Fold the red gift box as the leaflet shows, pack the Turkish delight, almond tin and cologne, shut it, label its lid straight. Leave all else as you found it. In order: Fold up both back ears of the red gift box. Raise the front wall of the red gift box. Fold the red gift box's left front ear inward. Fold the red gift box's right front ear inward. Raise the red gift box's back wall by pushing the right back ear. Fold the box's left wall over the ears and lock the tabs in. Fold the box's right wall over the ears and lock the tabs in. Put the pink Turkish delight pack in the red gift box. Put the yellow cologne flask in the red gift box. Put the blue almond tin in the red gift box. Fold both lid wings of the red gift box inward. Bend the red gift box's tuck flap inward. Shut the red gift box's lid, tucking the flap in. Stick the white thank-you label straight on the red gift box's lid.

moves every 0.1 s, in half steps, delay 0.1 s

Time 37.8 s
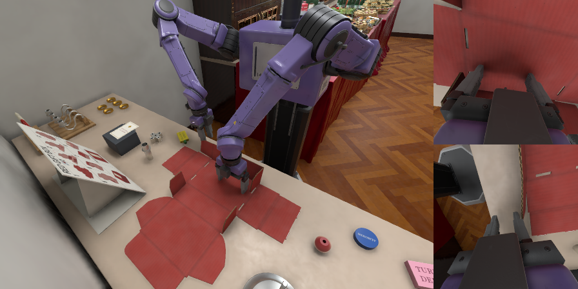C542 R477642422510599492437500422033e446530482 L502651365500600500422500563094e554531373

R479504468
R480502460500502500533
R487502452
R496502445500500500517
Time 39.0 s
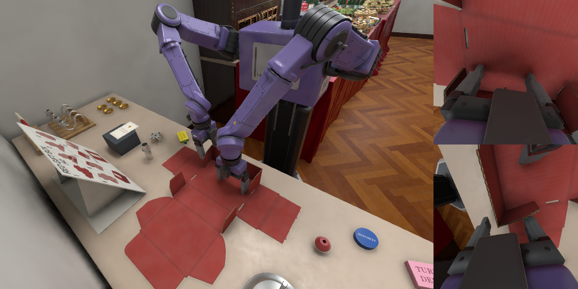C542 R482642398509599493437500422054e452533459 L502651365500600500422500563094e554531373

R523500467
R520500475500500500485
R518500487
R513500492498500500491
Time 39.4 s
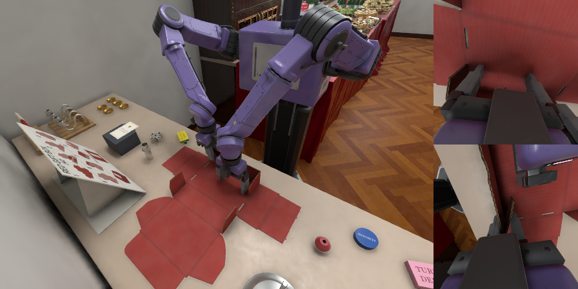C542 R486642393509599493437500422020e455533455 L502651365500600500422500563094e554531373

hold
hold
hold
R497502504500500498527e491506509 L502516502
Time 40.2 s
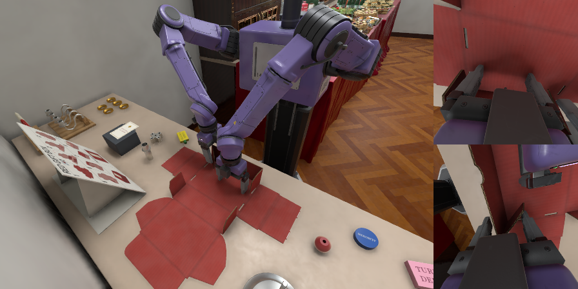C542 R486642396509599492437500422069e452533459 L501651365500600500422500563094e554531373

R454472552502500500500
R462442535501500504500
R470420510501500506525e504462555
R462422468500500510500e511470520
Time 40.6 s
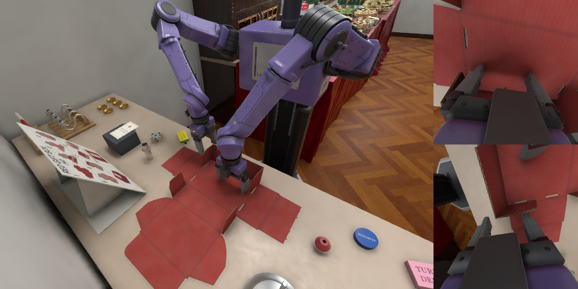C542 R478635404508599492437499422082e450528471 L501651365500600500422500563094e554531373

R448444431500500512500e513488484
R434474403498500512500e514506448
R430496390498500512500e515522427
R428508386498500512500e514534421
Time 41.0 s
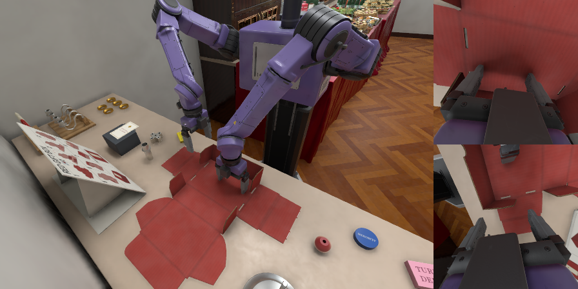C542 R470626393502600491437494422093e452528465 L501651365500600500422500563094e554531373

R427512384498500512500e516542420
R427516384496502512500e519550418
R430526388496502512500e522556420
R445554411497500510500e519566428
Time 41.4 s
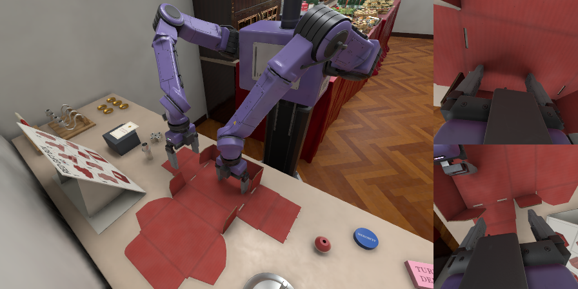C542 R458628373495599491437490423093e455536451 L501651365500600500422500563094e554531373

R461582437e515572440
R479590466497500504500e508564459
R488580484
R495552495
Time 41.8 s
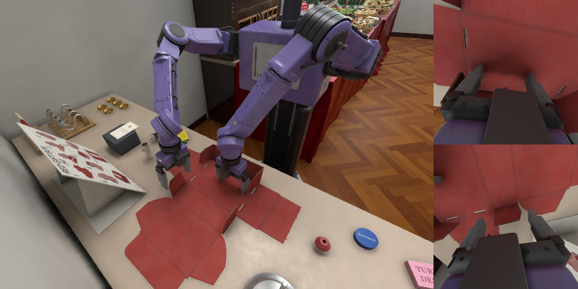C542 R452640363492599490438487423093e457547442 L501651365500600500422500563094e554531373

R498528498
hold
hold
hold
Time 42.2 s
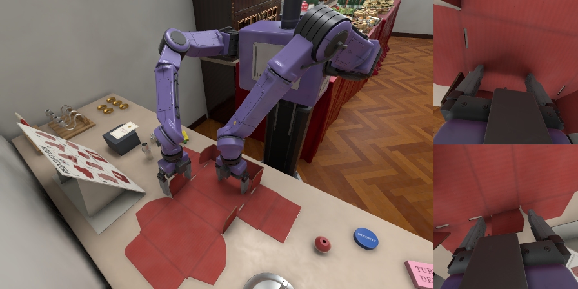C542 R452644363491599489438486423093e458549441 L501651365500600500422500563094e554531373

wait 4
R498504500
hold
hold
R496502497
hold
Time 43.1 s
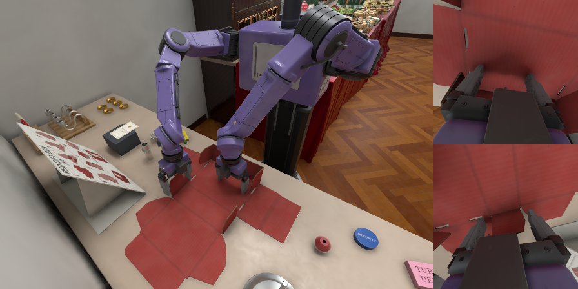C542 R452645363491599489438486423093e458549441 L501651365500600500422500563094e554531373

hold
R507500507502498500500
R514496514
R515488519504498499500
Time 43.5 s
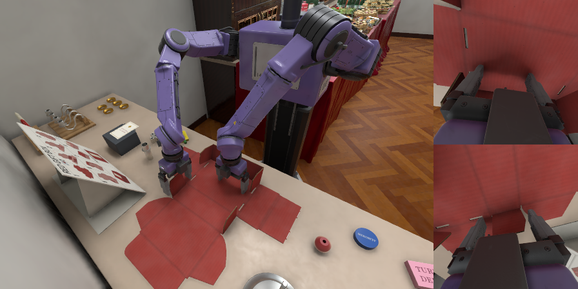C542 R453644364491599489438486423093e458547442 L501651365500600500422500563094e554531373

R512478516507498495500
R515464521512500490500
R522454528516500486500
R532448539521500483500
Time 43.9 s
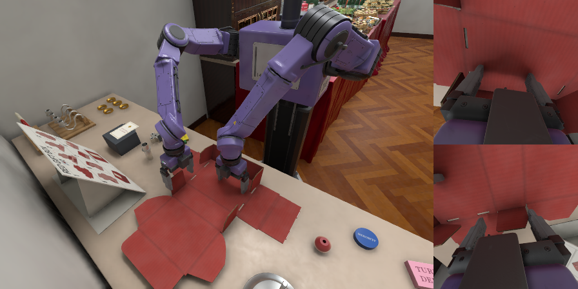C542 R455638368495600494438493422094e457544444 L502651365500600500423500563094e554531373

R539450546523500481500
R544460553523500481500e493480521
R546476556523498483500e491486521
R544494555521498485500
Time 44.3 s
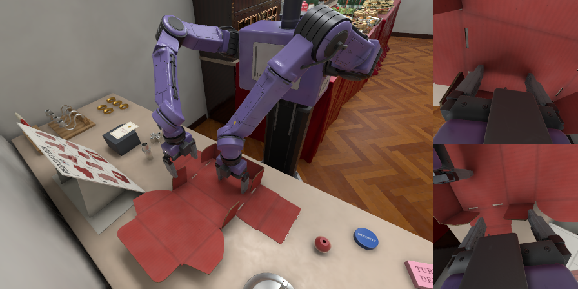C542 R461629376504600505438506422094e456539448 L502651365500600500423500563094e554531373

R541506551518500487500 L502518498
R537518546516500486500
R530526539514500488500
R520528527512500490500
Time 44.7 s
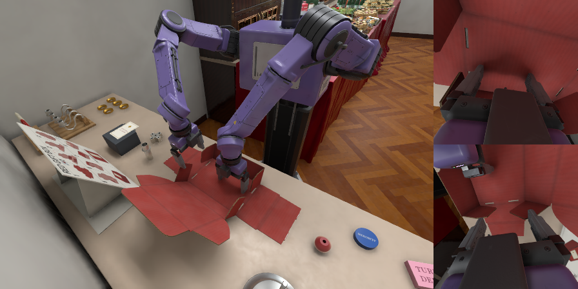C542 R468627383508599511439513422093e455536451 L502651365500600500423500563094e554531373

R510528516
hold
hold
hold
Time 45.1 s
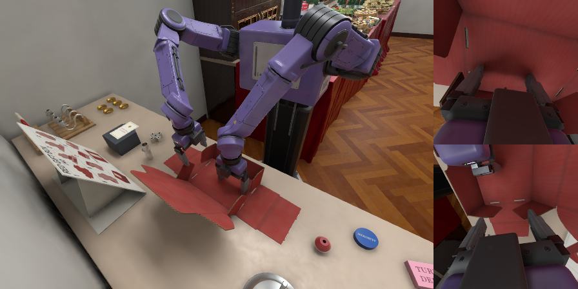C542 R469628385508599511439514422092e455535452 L502651365499600500423500563094e554531373

R509530518500504500500
R522534530495508503500
R523540532498508502500
R517540523505506495483
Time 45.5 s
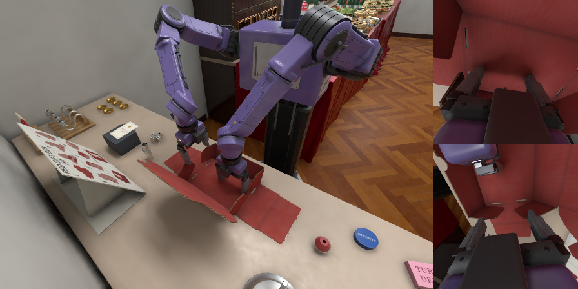C542 R472630388505600507436508423092e455532454 L502651365500600500423500563094e554531373

R505540509516502486500
R498534498521500481480
R489536490523500479500
R488530488521500481485
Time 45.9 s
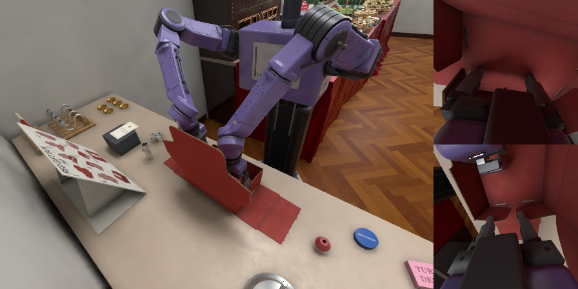C542 R473633389513598516437520425051e454537451 L502651365500600500423500563094e554531373

R486528488
R493522491507500493500
hold
hold
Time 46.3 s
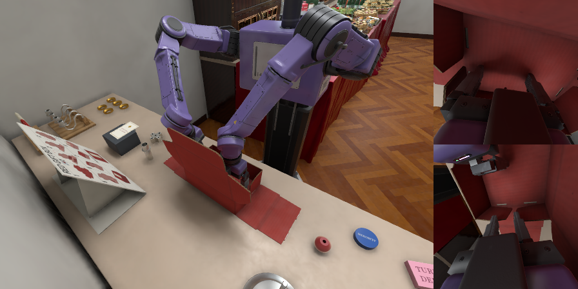C542 R472634388517596521438527427034e455540448 L502651365499600499423500563094e554531373

hold
R493522493498500502497
R493522493495500503500
R495522495493500505500
R495522495491500507500 L502512498
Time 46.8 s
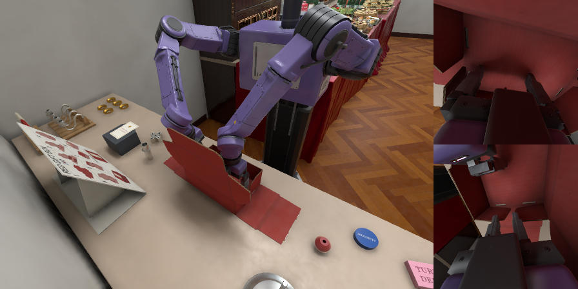C542 R471634388516597519437525426029e455540449 L502651365499600500423500563094e554531373

R495522495491500507500 L504478499
R495522495491500507500 L507434495
L510384489
L517364478500500500460
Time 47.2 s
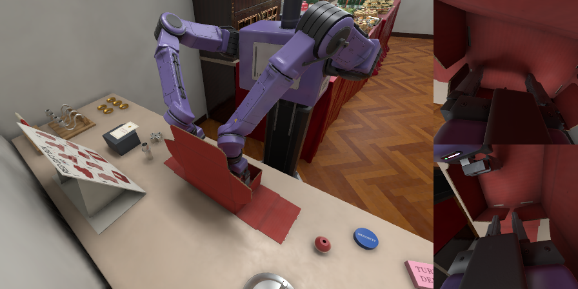C542 R471635388512598515436519425028e455537450 L503644365500600500423500563094e558524374

L544386450500502500460e588430483
L571424418502502498460
L595466391502502498460
L605492380502502498460
